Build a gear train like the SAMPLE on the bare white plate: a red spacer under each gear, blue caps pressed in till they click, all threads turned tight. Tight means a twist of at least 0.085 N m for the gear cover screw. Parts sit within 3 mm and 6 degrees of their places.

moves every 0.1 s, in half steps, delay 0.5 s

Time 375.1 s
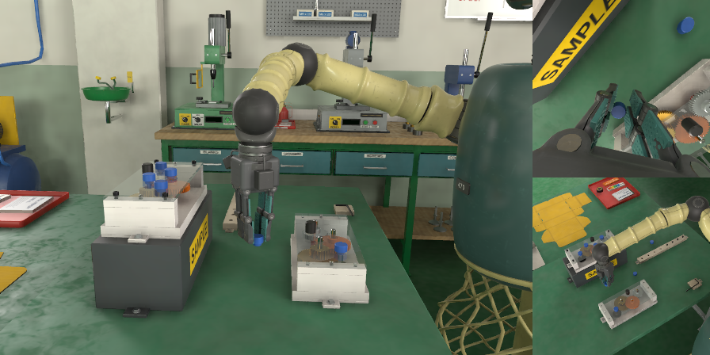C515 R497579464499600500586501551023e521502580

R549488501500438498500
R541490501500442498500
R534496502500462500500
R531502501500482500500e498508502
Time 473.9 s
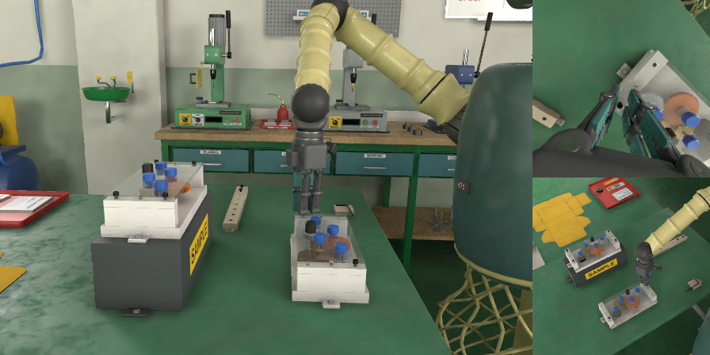C515 R524579505500600501546501411016e544467609

R492500498500398500500
R495500497500400500500
R495500495500400500500
R495500493498400500500
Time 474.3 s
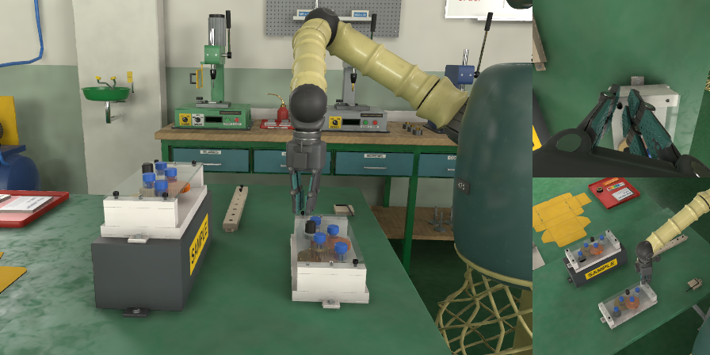C515 R523579506500600501598500482016e538480617

R495502493500400500500
R497502493500400500500
R500500492500398500500
R500500492500398500500
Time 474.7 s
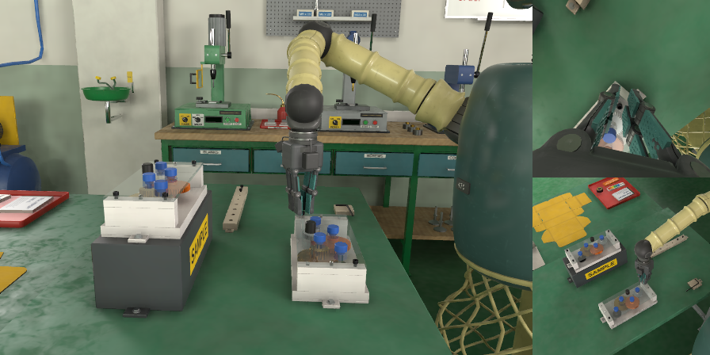C515 R521579506500600501588500547016e536486619

R502500492500400500500e487534501
R502500490498400500500
R503502495500410500500
R505500495500428500484
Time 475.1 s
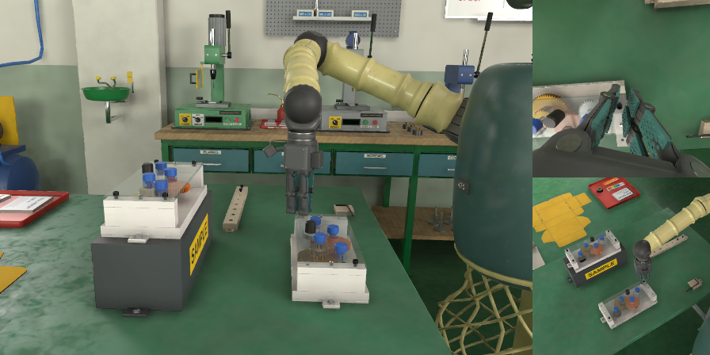C515 R520580505500600501530499595016e533493620

R505500497500454500500
R500500498500480500500
hold
hold
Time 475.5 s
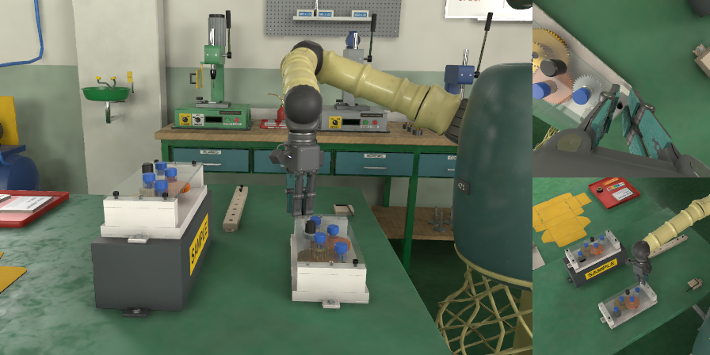C515 R520579503500600500454500589016e530500620

R500500500500518500500
R498500502500542500500
R497500503500568500500
R497500505500588500500
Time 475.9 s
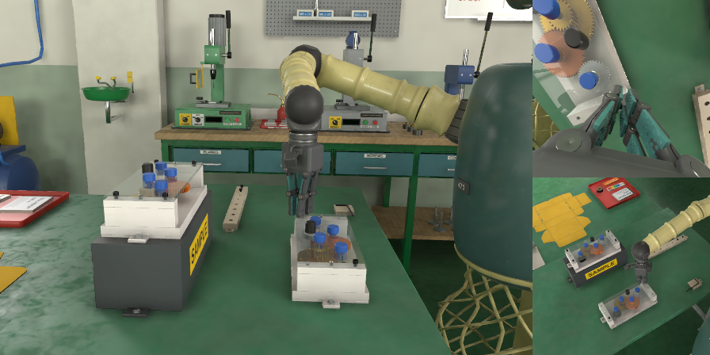C515 R521580502500600501424500565008e529503620

R497500505502598500500e508478502
R498498508502600500500
R500498508502600500500
R500498508502600500500
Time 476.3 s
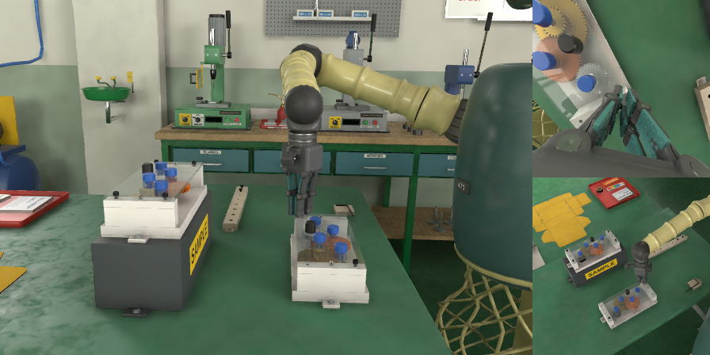C515 R521580502501600501435500576008e530501620

R503498507502600500500
R503498507502600500500
R505498507502600500500
R505498505502602500500
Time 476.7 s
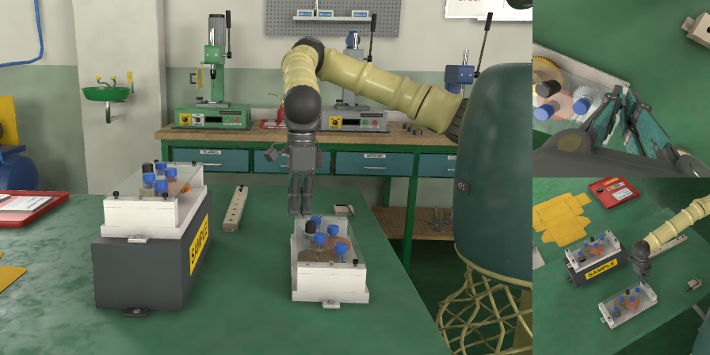C515 R520580504501600500502500600008e532496620

R507498504502602500500
R507498504502600500500e515464489
R508498502502600500500
R508498500502600500500
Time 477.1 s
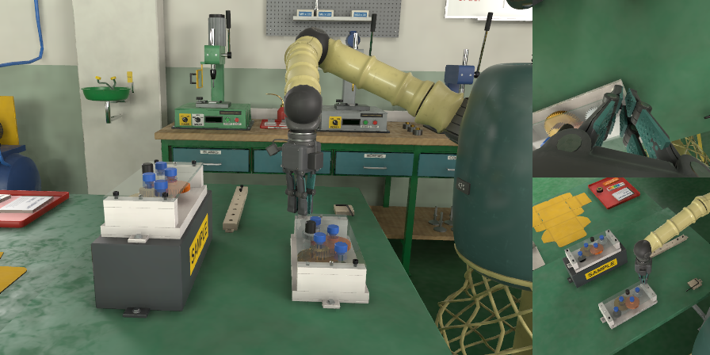C515 R521580505501600500571499570008e535489620

R506498499500602500500
R507496497500602500500
R505496495502602500500
R505496495502604498500
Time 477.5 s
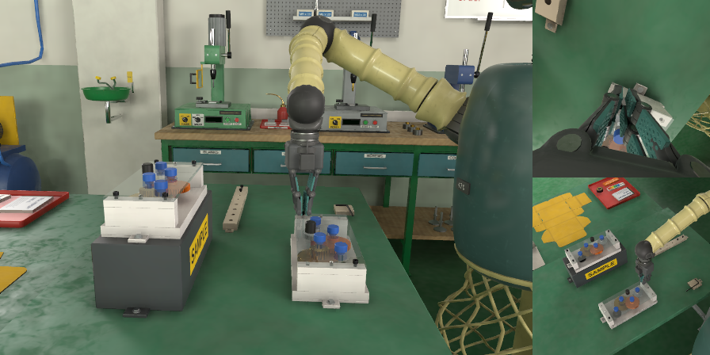C515 R522580506500600500600500500008e538481617

R504496493500606500500
R502496492502608500500
R500496492502608500500
R500496492502610500500
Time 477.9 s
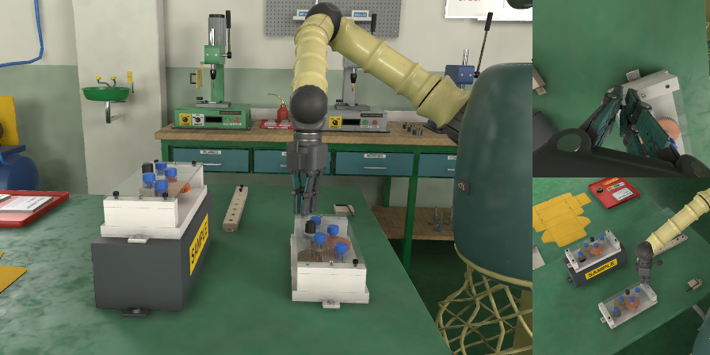C515 R524580505500600500571500429008e542471613

R497496493500610502500
R495496493500606502500
R495496495502590500500
R497494497502566500510
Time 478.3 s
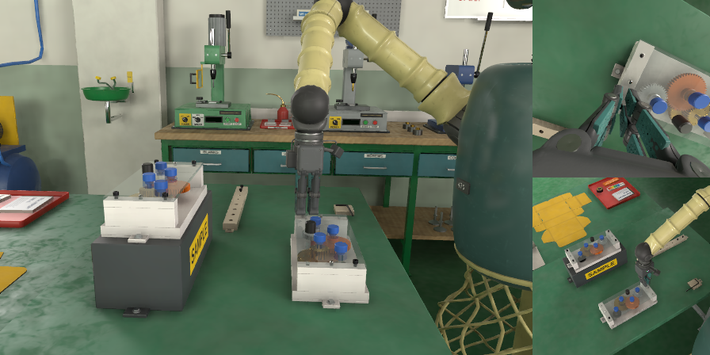C515 R525580504500600500497500400008e547460604

R498494498502536502508
hold
hold
hold
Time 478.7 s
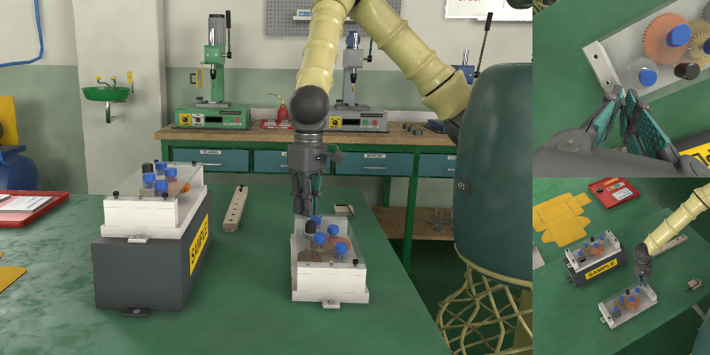C515 R524580502500600500424500435008e555449592

R500502500
R500500500500500500500
hold
hold
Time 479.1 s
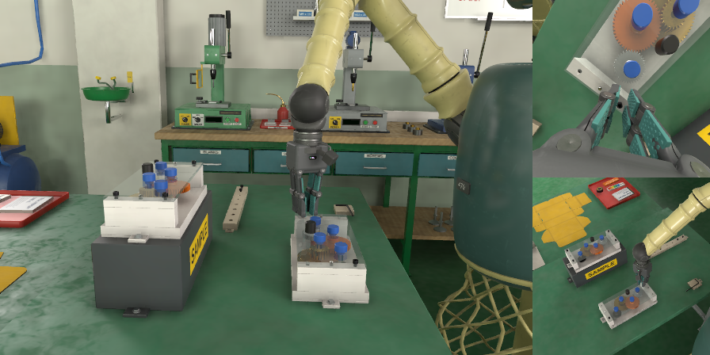C515 R524579502500600500407500463016e559444585

R502500500500474500500
R506500501500444500500
R505502505500418498500
R505502505500400498500
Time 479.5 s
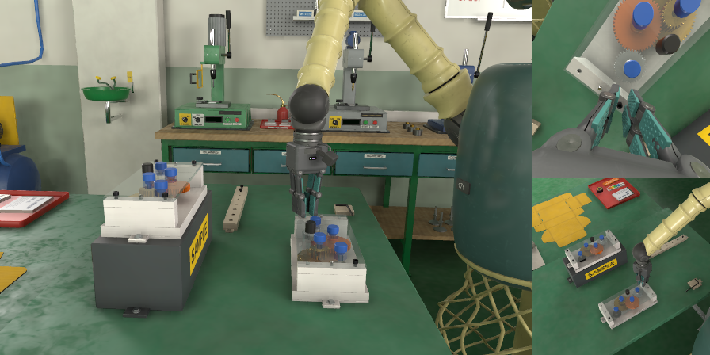C515 R523579502500600501407500463016e559444585

R505500507500392500500
R505500507500390500500
R502500509498392500500
R498502508498394500500
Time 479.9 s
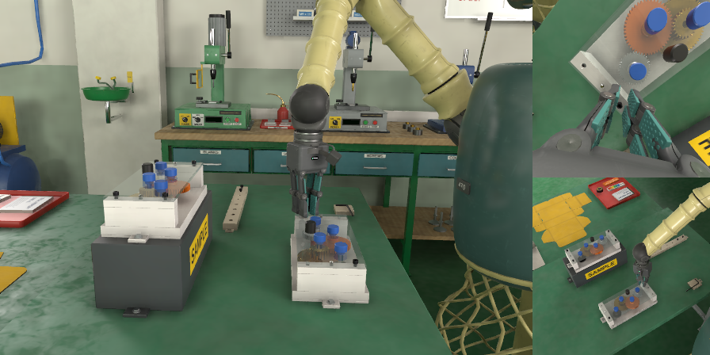C515 R524579502500600501417500444016e557447589

R498502508500394500500
R497500505500394500500
R495500505500396500500
R495502505500398500500
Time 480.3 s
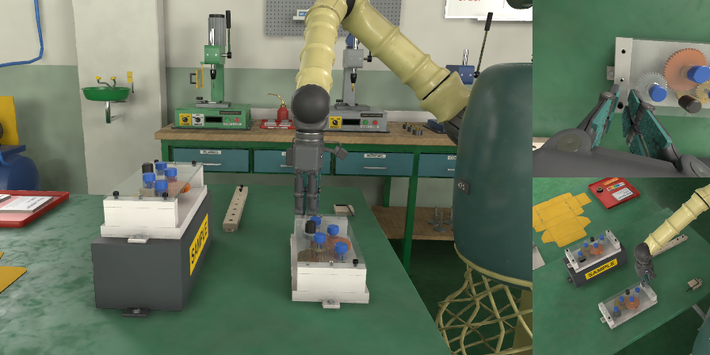C515 R525579504500600501494501400016e547462605

R493502503500400500500
R494500501500400500500
R494500501500400500500
R492500498500400500500
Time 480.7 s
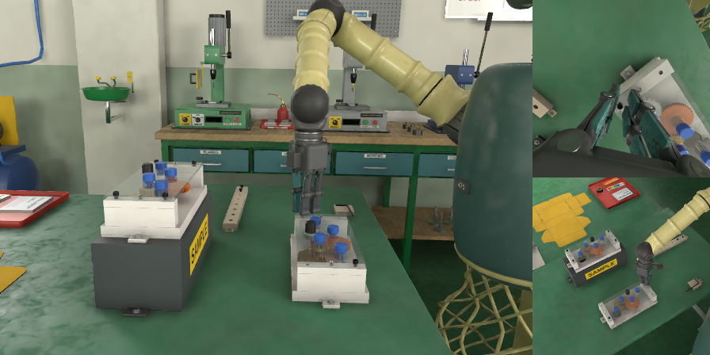C515 R524579505500600500561500421016e542471612

R493502496500398500500
R495502497500398500500
R495500495500400500500
R495500493500400500500
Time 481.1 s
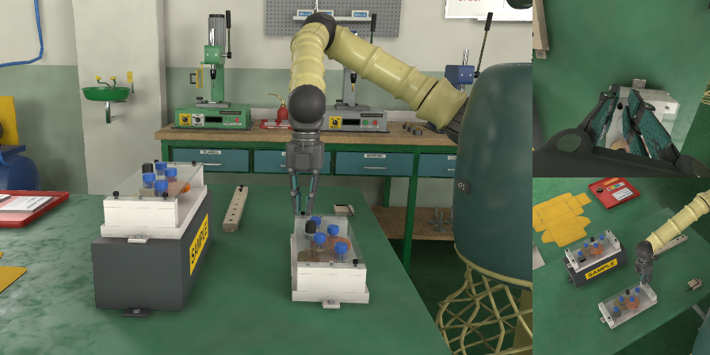C515 R523580506500600501599500487016e538480617

R498500491500400500500
R498502491500400500500
R500500492500398500500
R502500492500398500500e487536503
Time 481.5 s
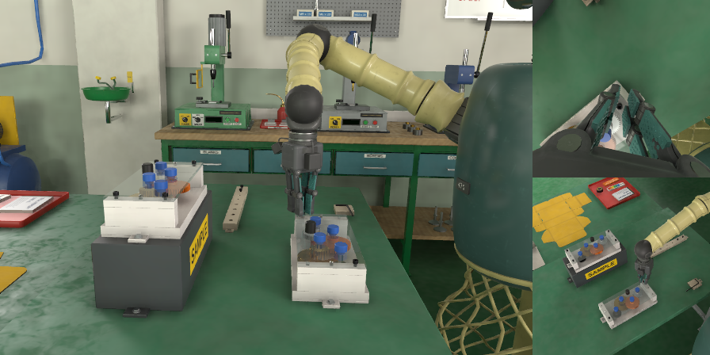C515 R521580506500600500580500560016e535488620

R502500492498400500500
R503502495500408500500
R503500495500424500500
R505500495500446500484
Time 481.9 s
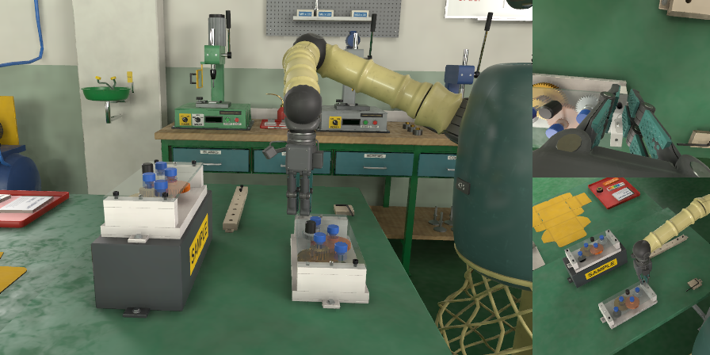C515 R520580504500600501515499599016e532495620

R502500498500474500500
hold
hold
R500500500500514500500
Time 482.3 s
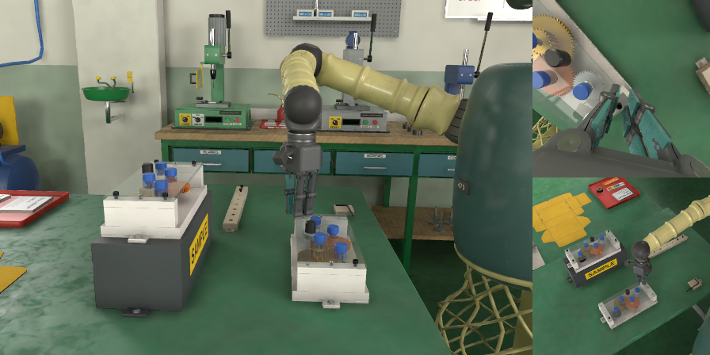C515 R521580503500600500437500578016e529503620

R498500502500538500500
R497500503500564500500
R497500505502584500500
R497500505502596500500e508478502
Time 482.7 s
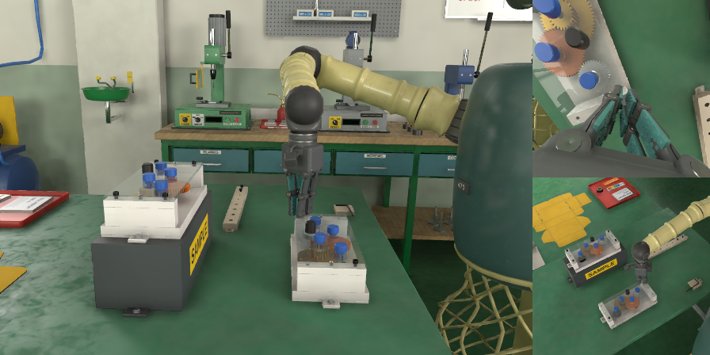C515 R521580502500600500424500565008e529503620

R498500508502602500500
R500500508500602500500
R500500508502602500500
R503500507502602500500
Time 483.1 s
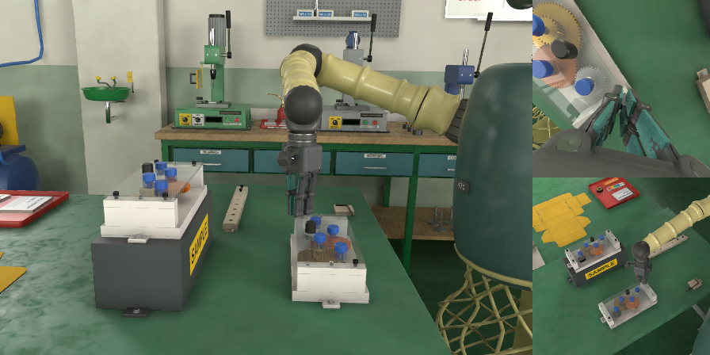C515 R521580503500600500453500588008e531500620

R505498507502602500500
R505498507502602500500
R505498505502602500500
R507498504502600500500
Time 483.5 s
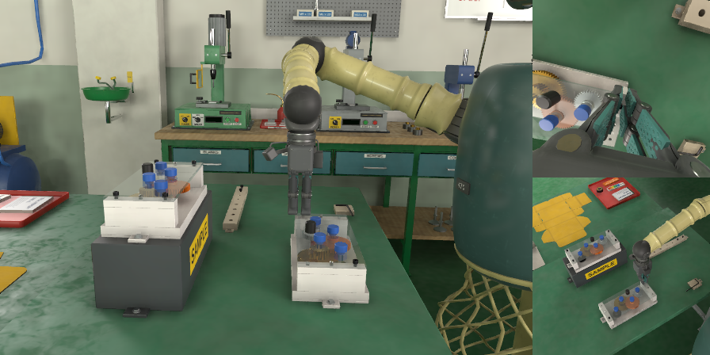C515 R520580504500600500518500598008e532496621

R507498504500600500500e515466489
R508498502500602500500e515466489
R508498500502602498500
R507498497502602498500
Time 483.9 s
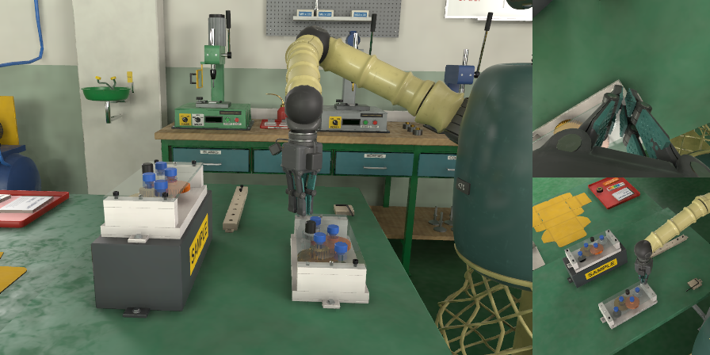C515 R521580506500600500583500556008e535488620

R507498497502602500500
R505498495500604500500
R505498495500606500500
R504496493502606500500
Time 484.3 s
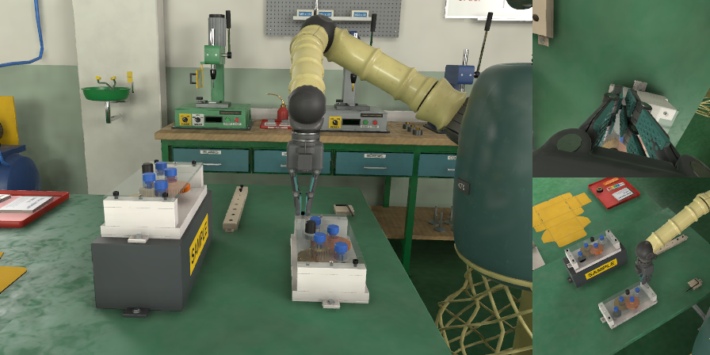C515 R523580506500600500598500482008e538480617

R502496492502608500500
R500496492502610500500
R498496491500610500500
R497496493502610500500
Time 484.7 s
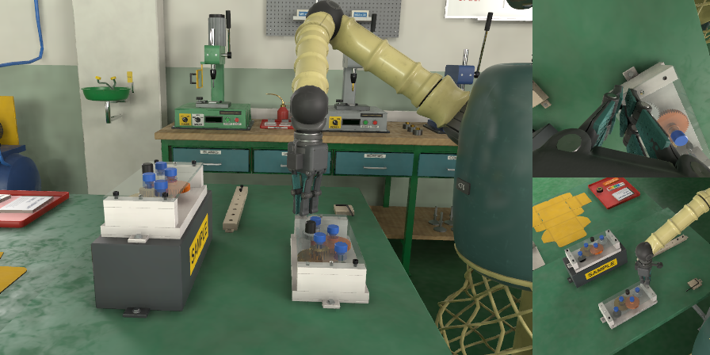C515 R524580505500600500556500417008e543470611

R495496493502610500500
R495496495502596502500
R495496497502572502510
R497496497502542502508
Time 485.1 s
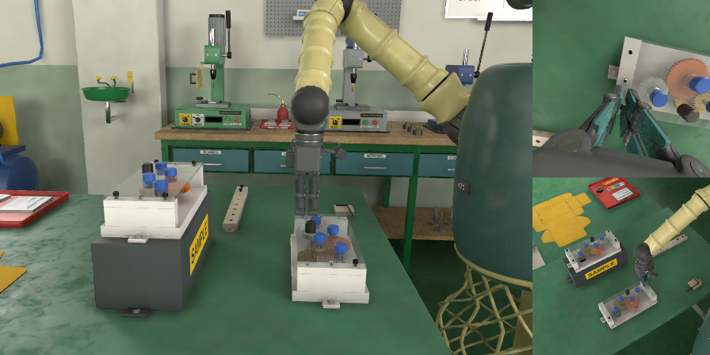C515 R525580503501600500476500403008e548459602

hold
R500498502500502500500
hold
R500500500
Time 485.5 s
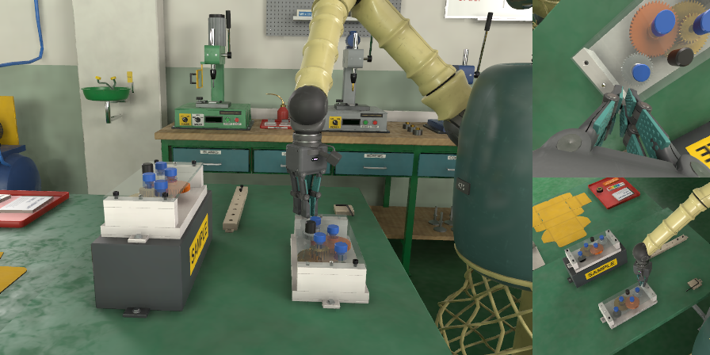C515 R524580502501600500413501450008e556448589

hold
hold
hold
R502500500500474500500
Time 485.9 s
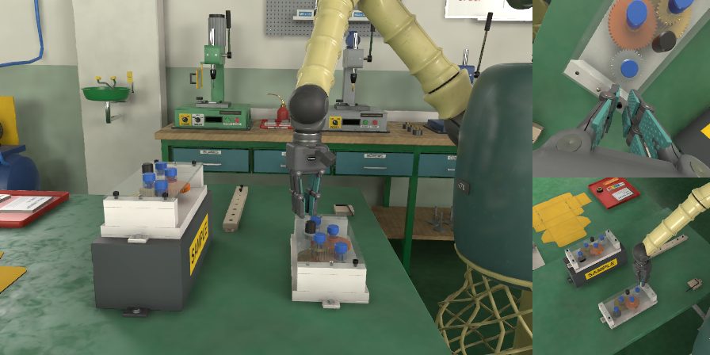C515 R523580502500600500405500468016e559445586

R506500501500444500500
R507502504500416500500
R506502508500398500500
R505500507500390500500
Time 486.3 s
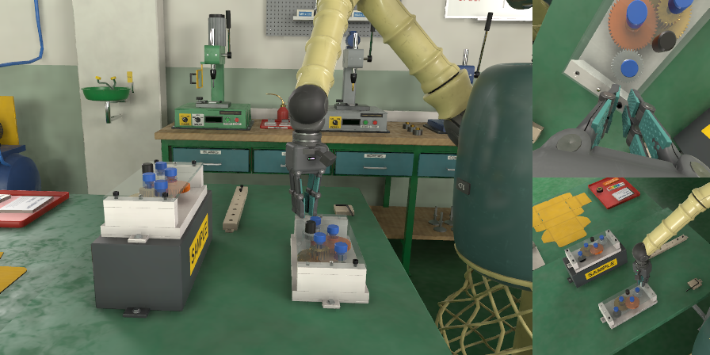C515 R523580502500600500405500468016e559445586

R503500507500388500500
R501502506500390500500
R500502508500394500500
R498502508500394500500
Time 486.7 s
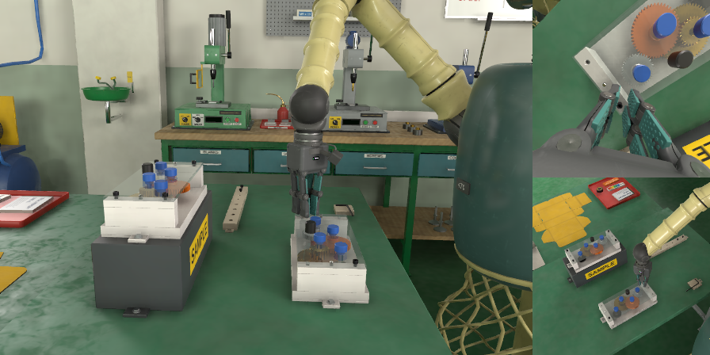C515 R524580502500600500425500434016e554450593

R496500507500394500500
R497500505500396500500
R495502505500398500500
R493502503500398500500
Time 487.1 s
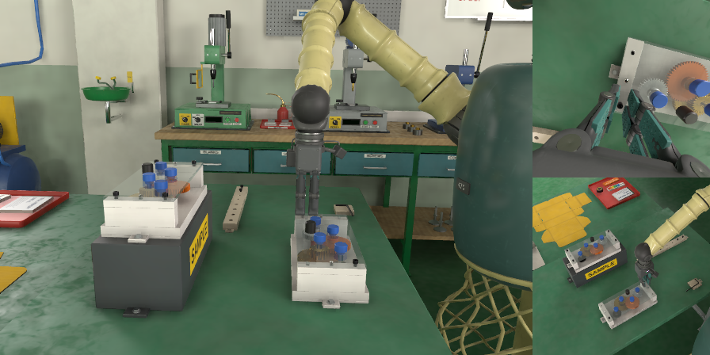C515 R525580504500600500501500400016e546462605

R493500503500398500500
R494500501500398500500
R492500498500398500500
R493502496500398500500
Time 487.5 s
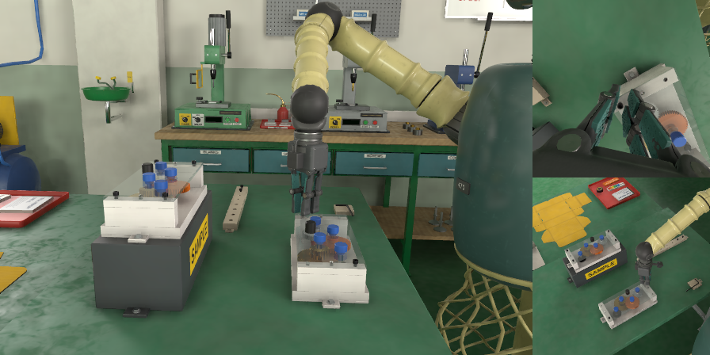C515 R524580506500600500573500432016e541474614

R495502495500398500500
R495500495500398500500
R495500493500398500500
R495502493500398500500
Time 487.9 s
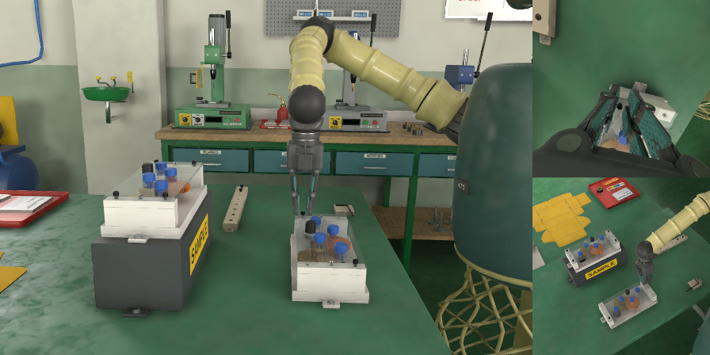C515 R522580506500600500600500504016e537483618

R497500493500398500500e485536501
R500500492500400500500
R502502492500400500500
R504500491500398500500
